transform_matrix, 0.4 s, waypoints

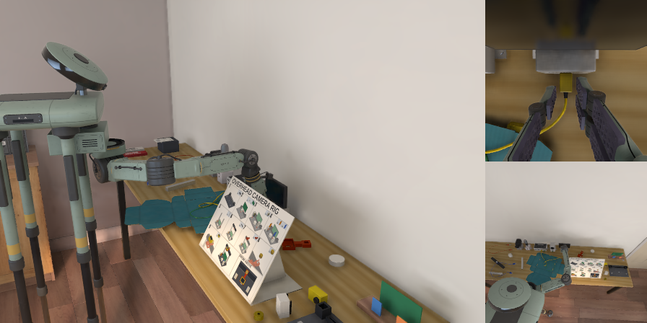R 828 -154 59, 30 7 -95, 24 -97 0, 27. Base. Camera 363 -1717 796, 22 92 -31, 97 -24 0
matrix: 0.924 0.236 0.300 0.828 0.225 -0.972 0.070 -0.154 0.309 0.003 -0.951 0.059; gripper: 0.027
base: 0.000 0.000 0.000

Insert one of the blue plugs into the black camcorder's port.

matrix: 0.926 0.206 0.316 0.783 0.198 -0.978 0.058 -0.134 0.322 0.009 -0.947 0.113; gripper: 0.000
